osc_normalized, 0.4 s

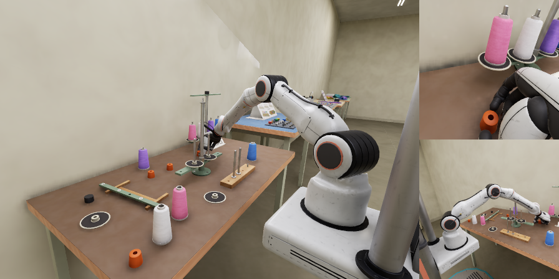R 858 -284 7, 28 32 -91, 76 -64 1, 24, tips 23 34 155, 24 98 157, 9 62 105, -14 57 93, -31 55 85. Base. Camera -11 640 458, 62 -73 -27, -76 -65 3

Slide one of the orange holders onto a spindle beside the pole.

[-0.008, 0.003, 0.003, 0.001, 0.002, 0.014, 0.77, 0.006, 0.037, 0.000, 0.009, -0.026, 0.001, 0.000, 0.000, 0.000, 0.000, 0.000, 0.000, 0.000, 0.000, 0.000, 0.000, 0.000, 0.000]
